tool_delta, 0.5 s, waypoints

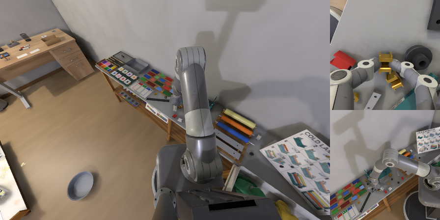R 97 872 589, 0 100 0, 15 0 99, 14, tips 0 -19 175, 30 117 163, 0 18 177, -30 117 163. Base. Camera 897, 0 84 54, 100 0 0

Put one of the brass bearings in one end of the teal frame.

R479543434500500472487t500516494i500484510m500475489r500484510 B500500500
